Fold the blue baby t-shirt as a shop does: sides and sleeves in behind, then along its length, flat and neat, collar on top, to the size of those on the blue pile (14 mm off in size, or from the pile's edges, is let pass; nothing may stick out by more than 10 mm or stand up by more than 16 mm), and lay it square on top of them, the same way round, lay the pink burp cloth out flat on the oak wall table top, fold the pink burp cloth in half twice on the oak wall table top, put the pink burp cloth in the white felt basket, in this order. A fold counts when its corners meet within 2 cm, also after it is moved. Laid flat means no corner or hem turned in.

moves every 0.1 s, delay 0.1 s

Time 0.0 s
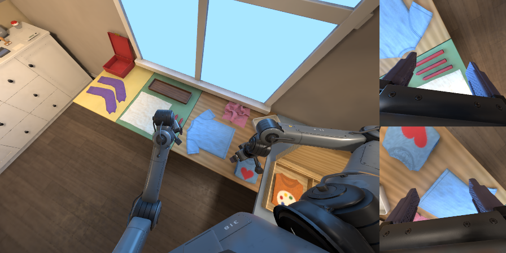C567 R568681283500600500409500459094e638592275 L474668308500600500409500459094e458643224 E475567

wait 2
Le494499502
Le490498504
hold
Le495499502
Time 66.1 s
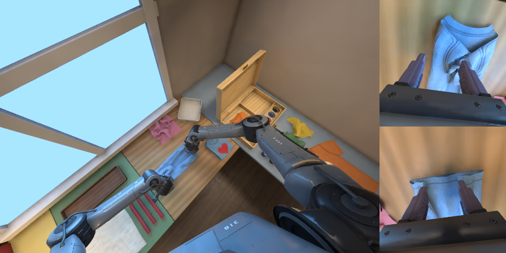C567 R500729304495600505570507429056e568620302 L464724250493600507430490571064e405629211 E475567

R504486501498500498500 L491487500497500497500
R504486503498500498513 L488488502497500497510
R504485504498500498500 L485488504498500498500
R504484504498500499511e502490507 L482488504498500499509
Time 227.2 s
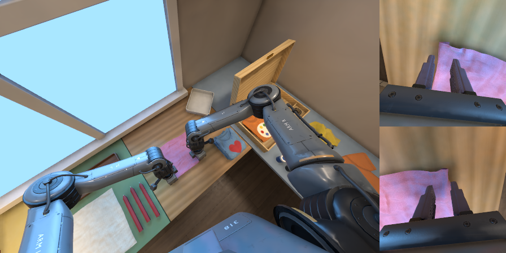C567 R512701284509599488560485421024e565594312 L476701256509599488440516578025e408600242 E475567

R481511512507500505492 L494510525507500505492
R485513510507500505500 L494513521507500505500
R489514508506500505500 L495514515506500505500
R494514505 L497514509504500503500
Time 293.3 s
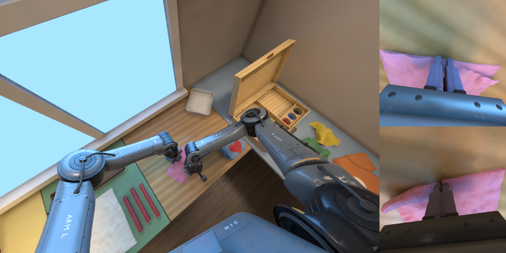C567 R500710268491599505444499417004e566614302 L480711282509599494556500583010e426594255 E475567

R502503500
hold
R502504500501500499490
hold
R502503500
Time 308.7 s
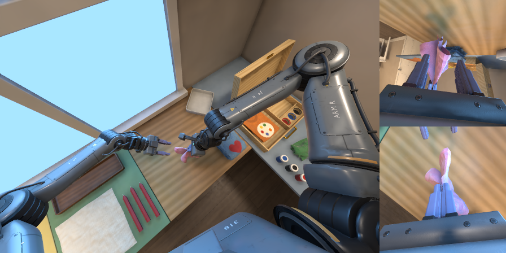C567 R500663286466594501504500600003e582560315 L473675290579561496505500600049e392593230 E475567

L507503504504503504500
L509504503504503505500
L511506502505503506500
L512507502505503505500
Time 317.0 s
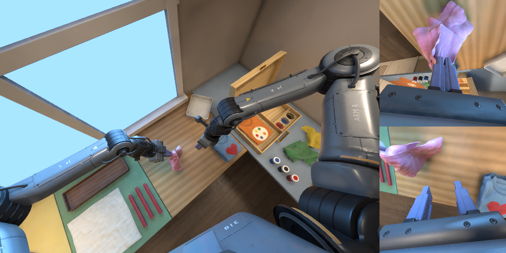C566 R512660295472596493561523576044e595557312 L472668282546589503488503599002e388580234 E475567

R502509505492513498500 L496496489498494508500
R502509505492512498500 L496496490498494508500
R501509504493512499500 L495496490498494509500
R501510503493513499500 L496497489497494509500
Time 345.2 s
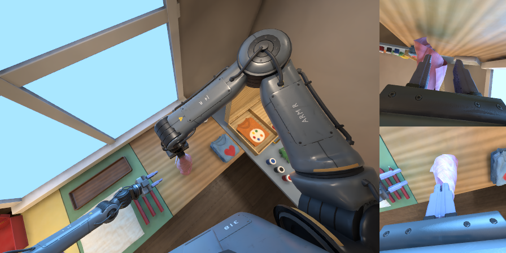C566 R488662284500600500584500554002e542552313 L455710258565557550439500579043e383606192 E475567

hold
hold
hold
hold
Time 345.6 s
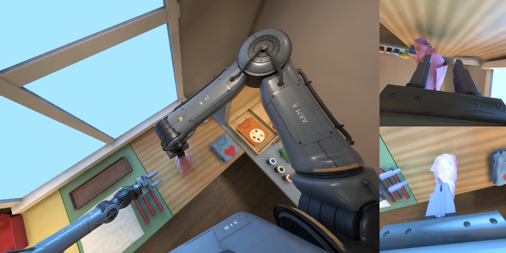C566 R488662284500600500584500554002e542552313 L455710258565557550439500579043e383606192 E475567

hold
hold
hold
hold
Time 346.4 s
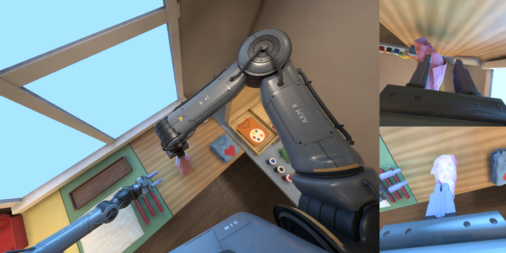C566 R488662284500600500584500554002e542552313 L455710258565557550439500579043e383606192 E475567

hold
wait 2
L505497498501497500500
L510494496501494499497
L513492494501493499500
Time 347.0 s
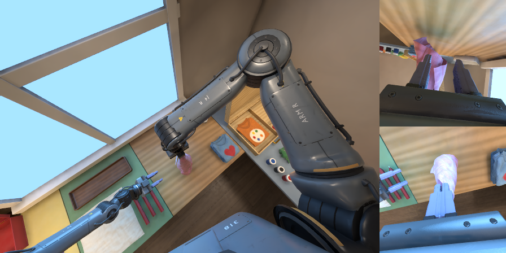C566 R488662284500600500584500554002e542552313 L456710258564557552438500578043e383606191 E475567

L514490494501492499500
L515490495502490499497
L517491496502489499494
L517491497502489498500
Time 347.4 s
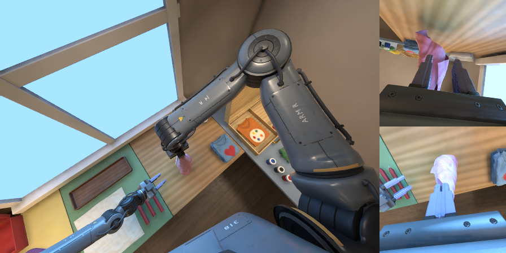C566 R488662283500600500584500554002e542552313 L463705255557555562427499568034e384609185 E475567

L516491498502488498497
L516492500502487499500e510516497
L516493501503487499496
L514495504503486498500
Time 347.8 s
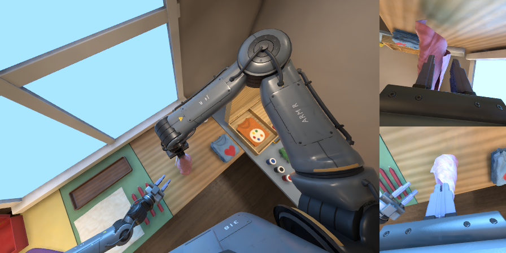C566 R488662283500600500584500554002e542552313 L470702255545552573415499553027e388616183 E475567

L512496505502486498497
L511497507502486498500
L510498509503486499500
L508501510503486499500
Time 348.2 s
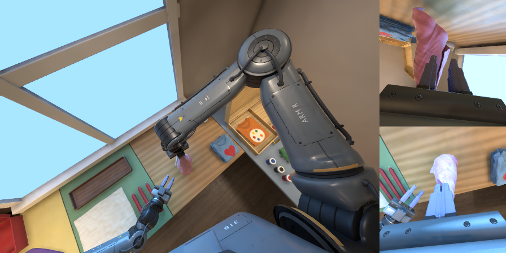C566 R488662284500600500584500554002e542552313 L475700257530548583406500534024e397626181 E475567

L505503513503486499500
L503505515503487500500e527523505
L502507517503487500497e527521507
L501508518503488500497e526519507
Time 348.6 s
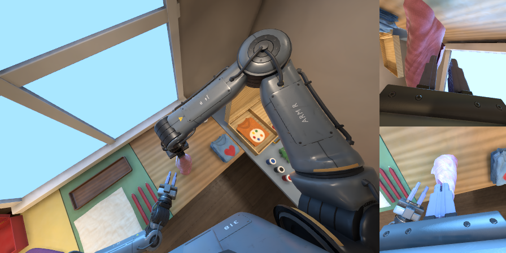C566 R488662284500600500584500554002e542552313 L477702263512544589401500514024e409636183 E475567

L501508518503490500500
L501508519
L501509521
L499509521
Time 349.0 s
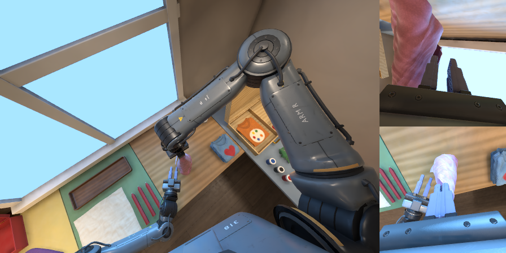C566 R488662283500600500584500554002e542552313 L478705271502541591400500502021e416641187 E475567

L500508518
L500505509
L500501503
hold
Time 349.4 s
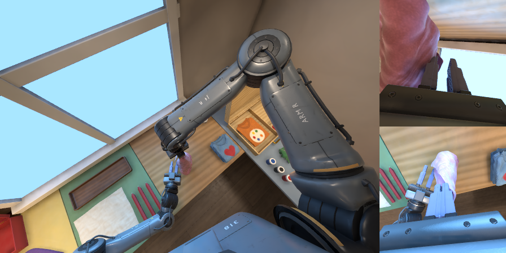C566 R488662284500600500584500554002e542552313 L478708278502540591400500502021e418642189 E475567

hold
hold
hold
hold
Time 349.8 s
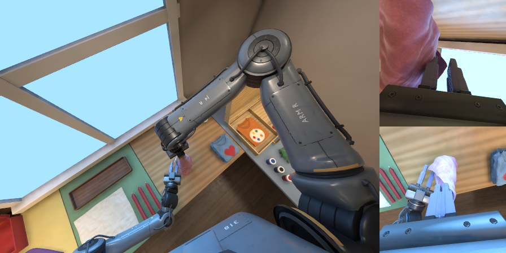C566 R488662284500600500584500554002e542552313 L478708278502541591400500502021e418642189 E475567

hold
hold
hold
hold
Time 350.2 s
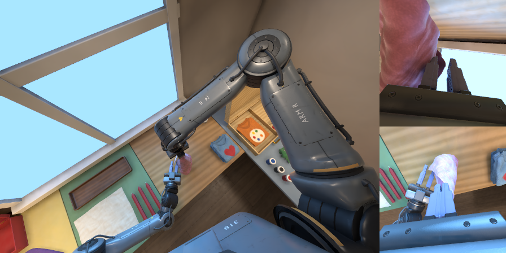C566 R488662284500600500584500554002e542552313 L478708278502541591400500502021e418642189 E475567

hold
hold
hold
hold
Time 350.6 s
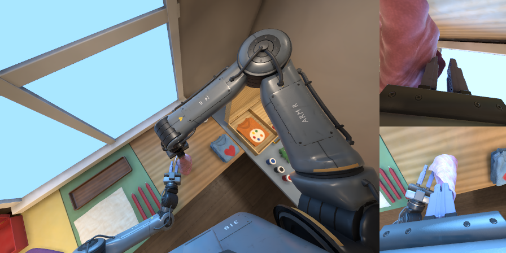C566 R488662284500600500584500554002e542552313 L478708278502541591400500502021e418642189 E475567

hold
hold
L499500502
L498501504500499500493
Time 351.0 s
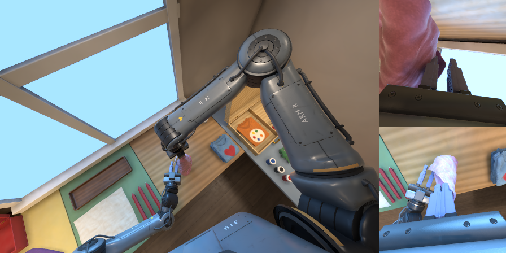C566 R488662284500600500584500554002e542552313 L478708278502541591400500503021e418642189 E475567

L497501505
L498501504
hold
hold
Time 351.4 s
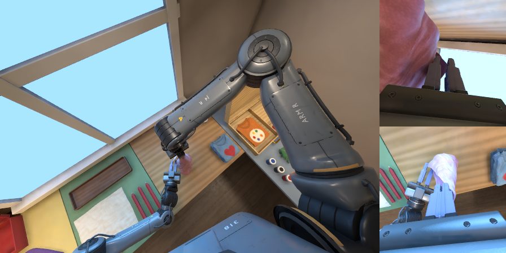C566 R488662284500600500584500554002e542552313 L477708280501541591400500502014e418642190 E475567

L501500500500501500493
L500500500500500500493
L500499500500500500495
hold
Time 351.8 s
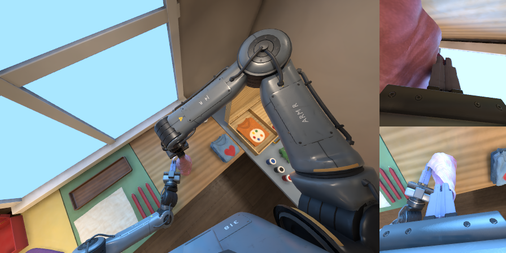C566 R488662283500600500584500554002e542552313 L477708280502541591400500502002e418642190 E475567

L500500500
hold
hold
hold
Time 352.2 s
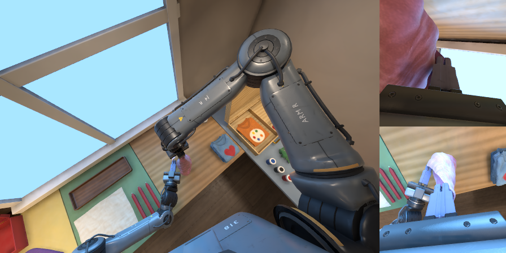C566 R488662284500600500584500554002e542552313 L477708280502541591400500502002e418641190 E475567

hold
hold
hold
hold
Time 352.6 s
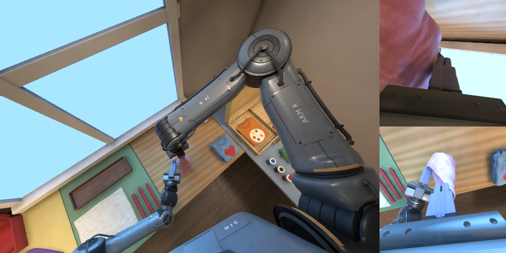C566 R488662284500600500584500554002e542552313 L477708280502541591400500502002e418641190 E475567

hold
hold
hold
hold
hold
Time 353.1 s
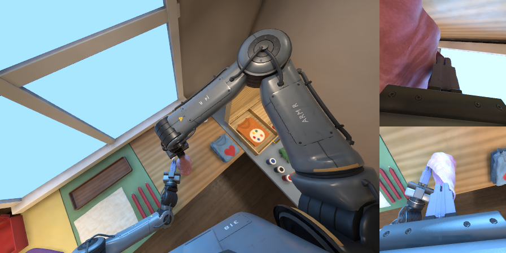C566 R488662284500600500584500554002e542552313 L477708280502541591400500502002e418641190 E475567

hold
hold
hold
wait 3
R502500501500501500500 L497499497498503500500
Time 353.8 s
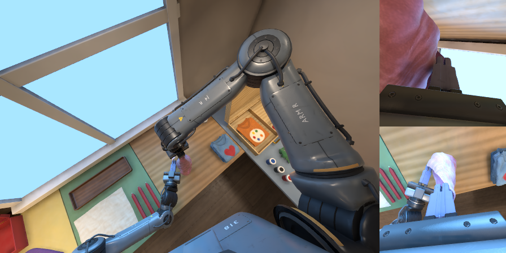C566 R488662284500600500584500554002e542552313 L477708280502541591400500502002e418641190 E475567

R504501503500502500500 L494498493497506500500
R504502504500502500500 L491498491496507501500e476485500
R505502504500503500500 L492497490495508501500
R505501504500503500500 L492496491494509500500
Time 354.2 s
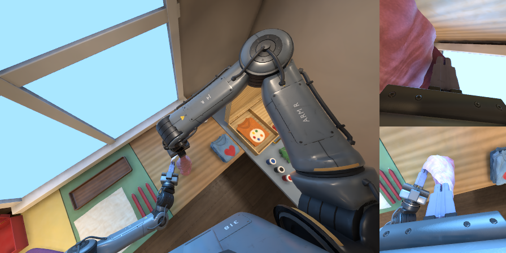C566 R489662285500600500586500552002e544552314 L474708277509545589401500510002e408636189 E475567

R505501504500503500500 L492495491494510500500
R506502504500504500500 L493494492493510502500
R507502505500504500500e507498502 L495494493492510503500
R507502505500504500500 L495492493491510503500
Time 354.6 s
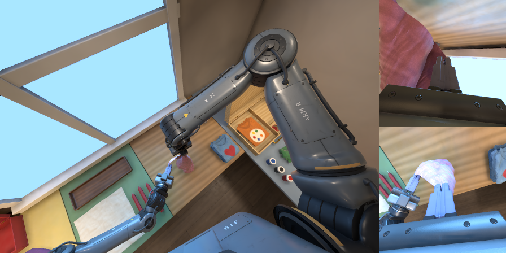C566 R491663286500600500588500547002e546553314 L471705273519553583403500523002e400628189 E475567

R506502505500504500500 L493490493490510504500
R506502504500504500500 L493489494490510505500
R506501504500504500500 L494487495490511505500
R506501504500504500500 L494486495489511505500
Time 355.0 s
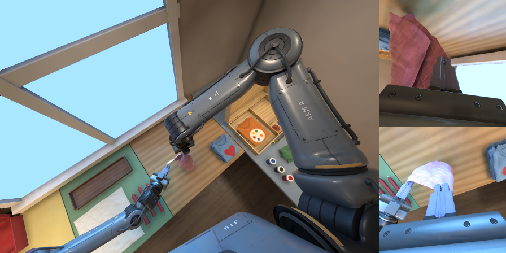C566 R495664289500600500591500541002e550553315 L468701270528567569408498539002e388615190 E475567

R506502505500505500500 L494485495489510505500
R506502505500505500500 L495484496489510505500e488475516
R506502504500505500500 L497484497488511505500
R505503504500505500500 L497485497488510506500
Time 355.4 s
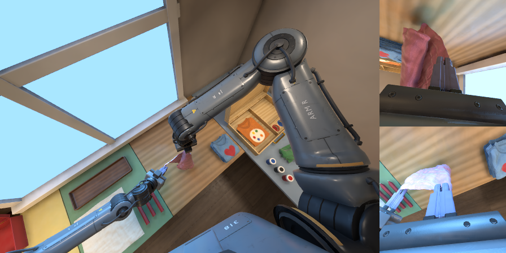C566 R497665290500600500594500535002e552553316 L466695268532578554414498552002e384607194 E475567

R505503504500505500500 L499486497489509507500
R505503503500504500500 L500485497489508509500
R504504503500504500500 L499485499489507510500
R504504503500505500500 L499485499490507510500
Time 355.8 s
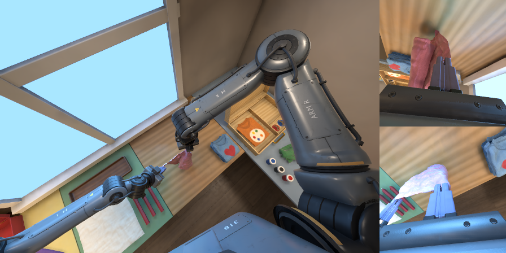C566 R498665290500600500596500527002e554554315 L463686264527590534424499565002e381597207 E475567

R504505503500505500500 L499486498490506509500
R504505503500504500500 L499486499490506509500
R503505503500504500500 L500486500491506509500
R502505503500504500500 L501487500491505508500
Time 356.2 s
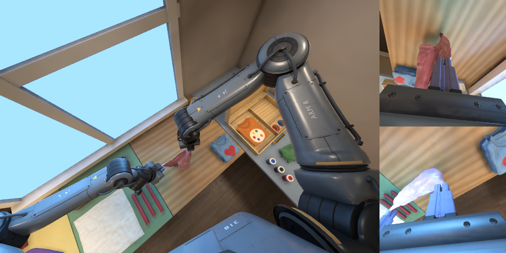C566 R499667291500600500598500521002e555556315 L462681264518596520430498571002e385593219 E475567

R502505501500503500500 L501487499491505508500e517481535
R502504501500503500500 L501488499493505507500e517472534
R502504502500503500500 L501489500494504507500e517471531
R502504501500503500500 L501490500494504506500e515478524
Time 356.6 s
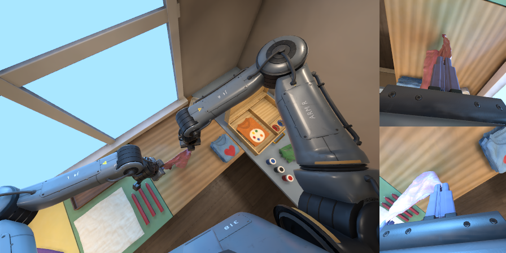C566 R502670294500600500599500517002e557558318 L464675265507599508435499576002e394585235 E475567

R502504501500503500500 L501491500494503505500e513485518
L500495500e508491510
L501498500499501501500
hold
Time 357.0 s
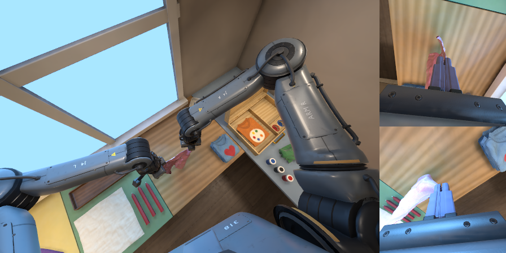C566 R502672295500600500599500513002e558559318 L464672265500600500438500579002e399578243 E475567

L500500500
hold
hold
hold
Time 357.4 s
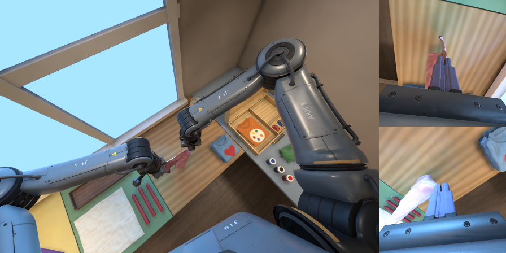C566 R502672295500600500599500513002e558559318 L464672265500600500439500579002e400578243 E475567

hold
hold
hold
hold
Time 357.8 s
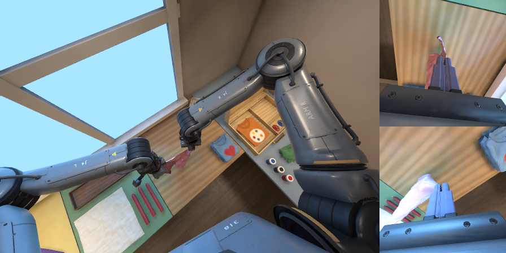C566 R502672295500600500599500513002e558559318 L464672265500600500439500579002e400578243 E475567

hold
hold
hold
R499500499500495501500
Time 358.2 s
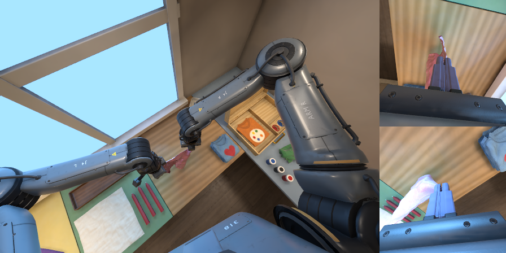C566 R502672295500600500599500513002e558559318 L464672265500600500439500579002e400578243 E475567

R498500499500491503500 L499500500e501493502
R497500499500489504500 L498500499e501491502
R497500499499488504500 L498500499e500492501
R496500499499488504500 Le499495500
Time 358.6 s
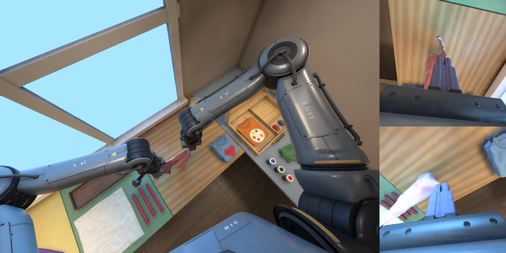C566 R501672294496600499596504527002e560559318 L464672265500600500439500579002e400575244 E475567

R497500499500487504500 L498500500
R497500499500486504500 L498500500
R497500499499486505500 L498501500
R497500499499486505500e515509502 L498500500
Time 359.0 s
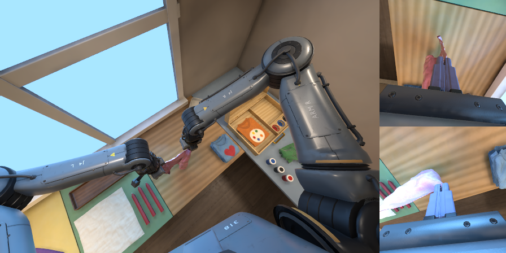C566 R500672294490599497588510546002e563559318 L463672265500600500439500579002e399575243 E475567

R497500499499486505500 L497500499
R497500498499485505500
R498500499499485505500 L498500499
R498500499499484505500 L498500499
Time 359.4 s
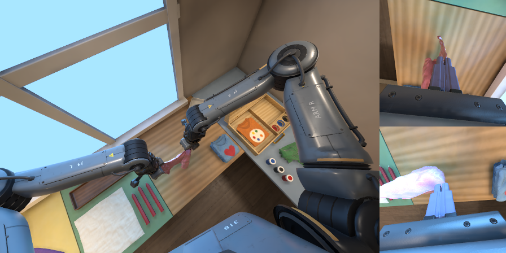C566 R499672293484599493577517562002e567562319 L462673265500600500438500579002e398575242 E475567

R497500499500484505500 L497500499
R497500499500484505500 L497500499
R498500499499484505500e510506500 L497500499
R499500500499484505500e513510500 L497500500
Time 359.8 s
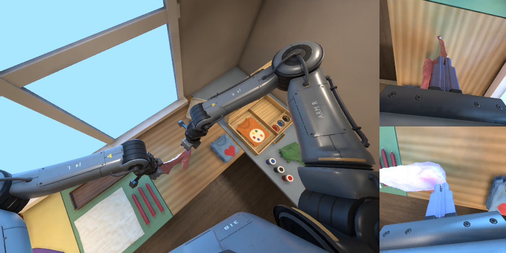C566 R498672293479597488558522578002e571562319 L461672264500600500439500579002e397575241 E475567

R499500500499484505500 L497500499
R498500500501484506500 L497500499
R498500500502485508500 L497500499
R499500500502485509500 L498501499
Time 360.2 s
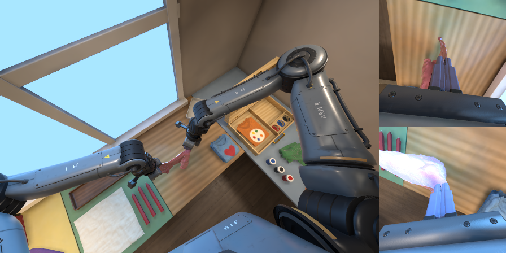C566 R497672293474595482532526591002e576564319 L459672264500600500438500579002e396574240 E475567

R499500500502486509500 L498501499
R498500501503486509500e516509499 L497500499
R498500501503486510500e519513498 L497500499
R499500501503486509500 L497500499
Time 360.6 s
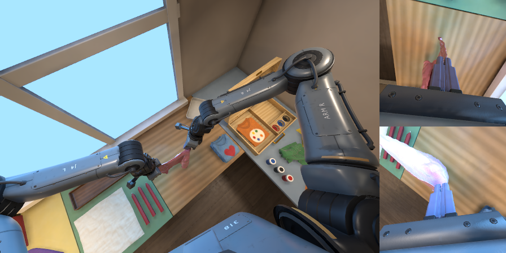C566 R496672293465591479508526596002e583568318 L458672264500600500439500579002e395574239 E475567

R500500501503486509500 L497500499
R500500502503487509500 L496500499
R501501501502487509500 L497500499
R500501501502487509500 L497500499
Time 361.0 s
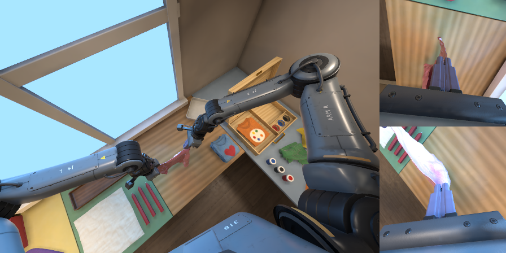C566 R494671291458587475487522597002e585568315 L455671262500600500439500579002e393574237 E475567

R500501502503487508500 L497500499
R501501502503488508500e510506497 L497500498
R502501502503488508500e510512497 L497500498
R502501502503489507500 L497501499
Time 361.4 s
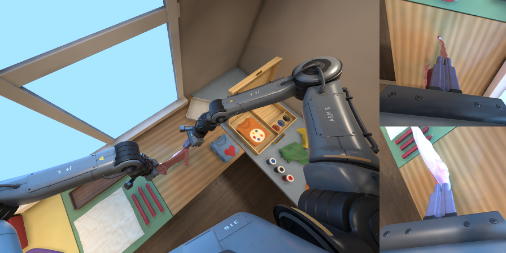C566 R493671292451582469466515593002e589570314 L455671261500600500439500579002e392573236 E475567

R502501503503489507500 L496501499
R502500503502489507500
R502501502502490506500 L497500498
R503501502502491505500
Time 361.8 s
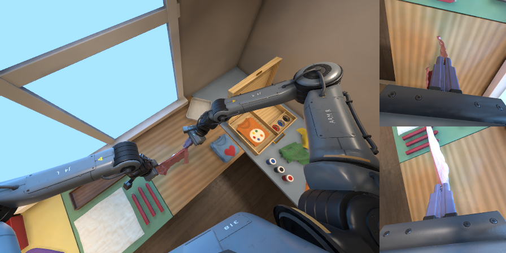C566 R495672294448577463449506586002e593573316 L456672263500600500439500579002e393574237 E475567

R503501502502492505500 L497500499
R502501502502495503500
R502501502
L498500498
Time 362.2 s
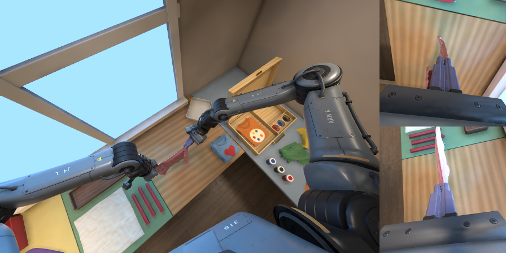C566 R496672294446573459438499579002e594574316 L455672263501600501439500579002e393574236 E475567

hold
hold
hold
hold
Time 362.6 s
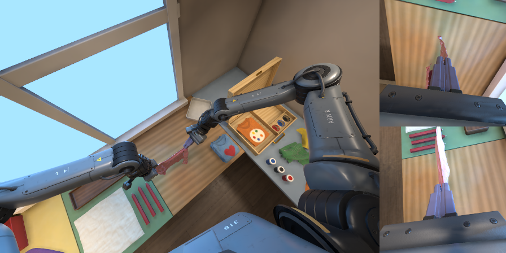C566 R496672294446573458438499579002e594574316 L455672263501600501439500579002e393574236 E475567

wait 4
R502501502500499500500
R502501502499497502500 L499501499
R501501502498495503500 L499501500
R501501503498495504500 L500500500
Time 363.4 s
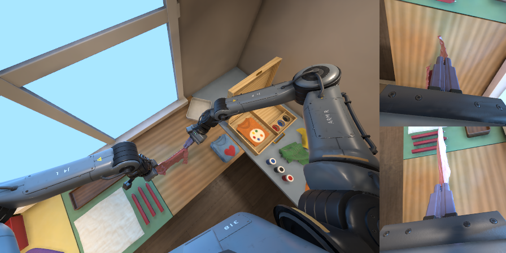C566 R496672294445570454435498576002e593575316 L455673263501600500439500579002e393574237 E475567

R501501503498495505500 L500500500
R502501502498494505500
R502501501498494505500 L501501500
R501501501498494505500
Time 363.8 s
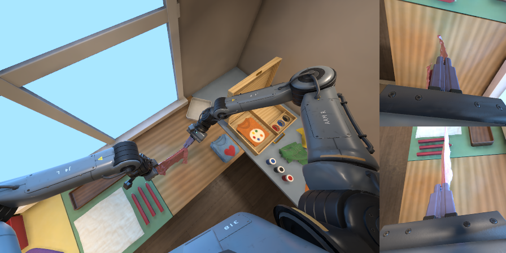C566 R496672295444564447429495570002e593577316 L456673263500600500439500579002e394574237 E475567

R502501501498494505500 L501500500
R501500501498494505500 L501500501
R501501501498494504500
R501501501498494504500 L501500500
